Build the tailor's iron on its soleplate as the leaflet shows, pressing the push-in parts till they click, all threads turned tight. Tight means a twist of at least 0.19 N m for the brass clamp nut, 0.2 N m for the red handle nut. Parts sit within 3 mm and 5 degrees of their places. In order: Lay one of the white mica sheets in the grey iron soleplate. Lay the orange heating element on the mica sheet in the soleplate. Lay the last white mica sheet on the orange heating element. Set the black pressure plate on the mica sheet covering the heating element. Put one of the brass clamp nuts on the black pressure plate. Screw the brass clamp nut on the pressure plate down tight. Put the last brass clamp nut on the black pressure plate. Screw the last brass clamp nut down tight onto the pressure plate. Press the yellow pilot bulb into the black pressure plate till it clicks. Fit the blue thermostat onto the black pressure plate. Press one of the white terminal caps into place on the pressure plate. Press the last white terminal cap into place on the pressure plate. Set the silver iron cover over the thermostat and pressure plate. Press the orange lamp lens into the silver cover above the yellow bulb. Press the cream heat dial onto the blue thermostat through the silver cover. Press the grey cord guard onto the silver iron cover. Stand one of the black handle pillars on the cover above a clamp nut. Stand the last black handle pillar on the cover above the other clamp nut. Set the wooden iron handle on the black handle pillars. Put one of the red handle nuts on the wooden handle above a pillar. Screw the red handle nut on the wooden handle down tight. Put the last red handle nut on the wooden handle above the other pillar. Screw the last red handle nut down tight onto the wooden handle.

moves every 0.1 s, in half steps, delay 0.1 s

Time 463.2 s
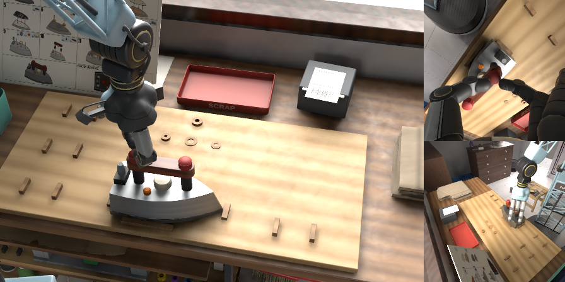C545 R461732474500600501465499594014t500481656i530625657m500518660r470624658e428571412

R497514500500608500500
R496514501500608500500t500496507m500497499
R497516502500610500500
R497514502500610497500
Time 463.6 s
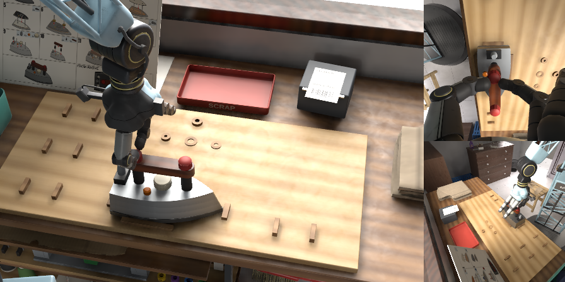C545 R461732473500600501537499593014t500481657i530625657m500517661r470624658e421572415

R497510502500608497500e449512529
R498506504499590498500m500498499e452510523
R501504504500520500500t500496506m500499499
R501502504502446499500m500502500
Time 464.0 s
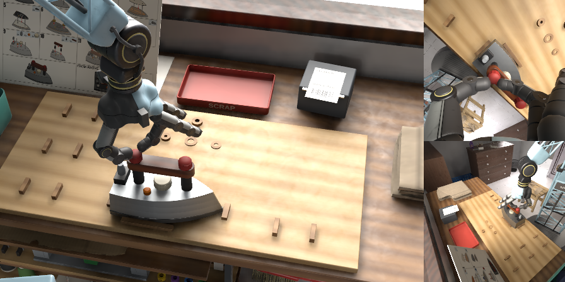C545 R461731473500600500585499552012t500480659i530625657m500515660r470624658e412573418

R501502504502404499500
R500504503502396499500t500497503
R500504503502394499500t500500499
R500502500502394499500t500501498
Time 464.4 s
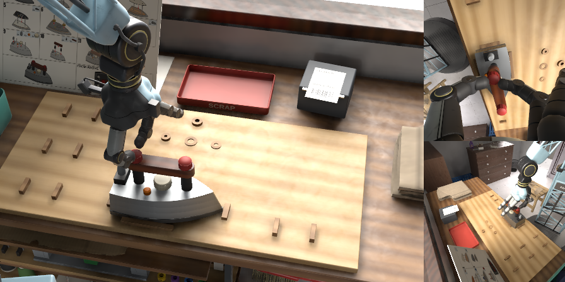C545 R460731474500600501537499593017t500477663i530625657m500517660r470624658e417572415

R500498500500394500500t500503496
R498498501500396500500t500503496
R498500501501396502500t500503496
R497500500501396502500t500503497
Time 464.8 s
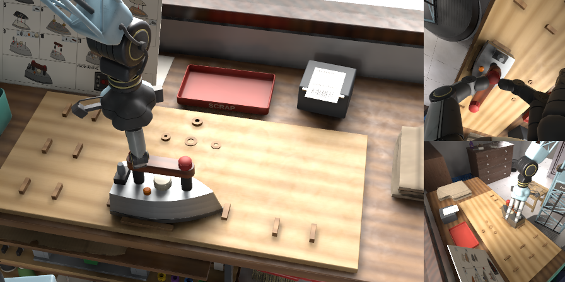C545 R460731474500600501465499594016t500478660i530625657m500517660r470624658e425571412

R499500498500396500500
R499500498500396500500e526500491
R499500498500396500500
R499500498500396500500t500500501
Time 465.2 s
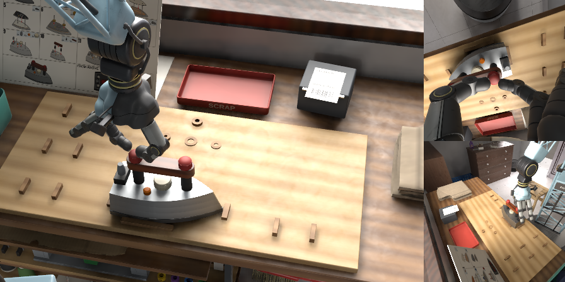C545 R460731474499600501411499546013t500481657i530625657m500517660r470624658e432570409

R499500498500396500500
R499500498501396502500
R499502498501396502500
R502504499500394500500
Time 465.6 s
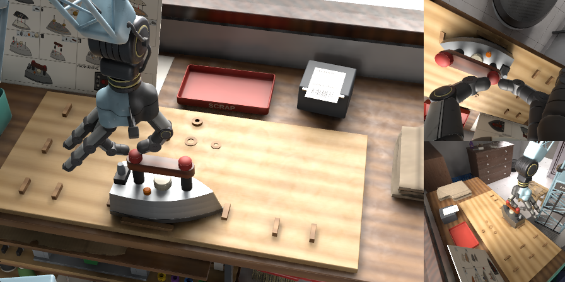C545 R460731473499600500403499475014t500480658i530625657m500517660r470624658e438570407

R502508499500404500500
R500514500500468500500
R498520501500546500500t500499500
R497520500498596501500
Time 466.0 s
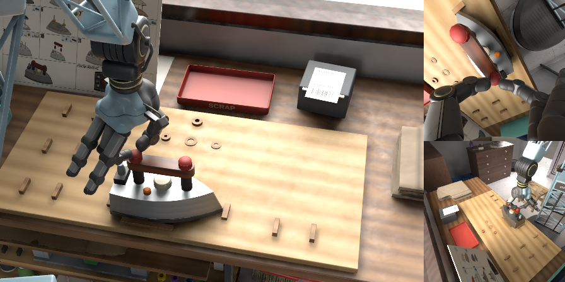C545 R460732473499600500422499437014t500482656i530625657m500519660r470624658e444571405

R497518500498610501500t500498503m500498500
R499514498498612501500
R499506498500610500500m500497501e458500517
R498500497498600501500t500498505
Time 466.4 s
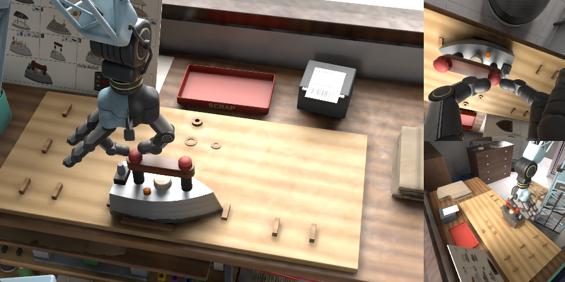C545 R460733474499600501400499505015t500481654i530625657m500520661r470624658e438571408

R498498497500564500500t500498506m500496499
R499502498500528500500m500496499
Rt500498504m500499499
Rt500497504
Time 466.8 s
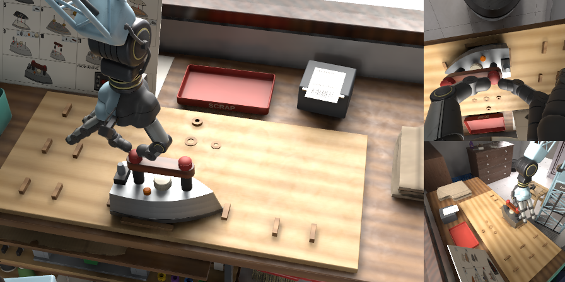C545 R460732474499600501409499540012t500481657i530625657m500517661r470624658e432571409

Rt500497504m500501499
R499504498t500493504m500505500
Rt500488504m500508500
R499504498t500484503m500509500
Rt500487501
Rt500496498
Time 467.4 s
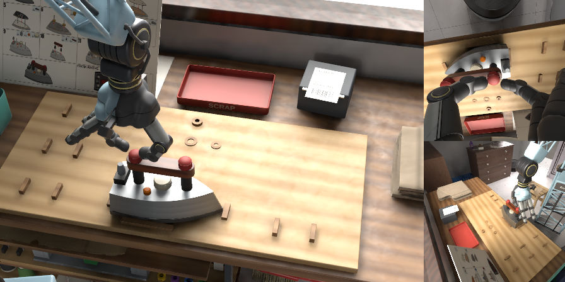C545 R460732474499600501409499540027t500473661i530625657m500523660r470624658e432571409

Rt500502497
hold
hold
R500502500
R500504500
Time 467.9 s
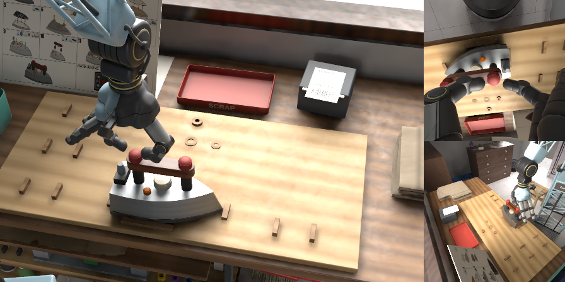C545 R460732474499600501409499541033t500470658i530625657m500527660r470624658e432571409

R498510501501500502500
R498514501
R499516498
R499512498
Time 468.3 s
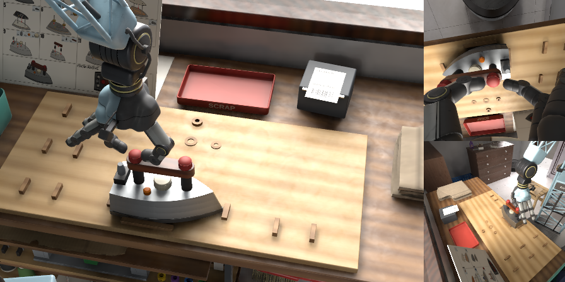C545 R460734474498600502409498541033t500471658i530625657m500527660r470624658e433571411

R500508500
hold
hold
hold
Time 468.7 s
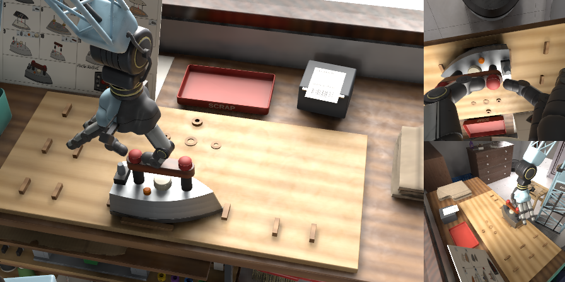C545 R460736474498600502409498541033t500471658i530625657m500527660r470624658e434572412

hold
Rt500504500m500496500
Rt500505500m500495500
hold
Rt500499500m500495500
Rm500495500
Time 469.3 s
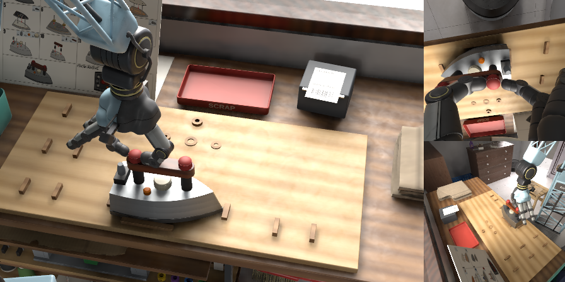C545 R460736474498600502409498541026t500473658i530625657m500523660r470624658e434572412

hold
Rt500505498i500499501m500494497r500500499
Rt500513494i500496504m500483490r500497502
Rt500520490i500492507m500474482r500493505
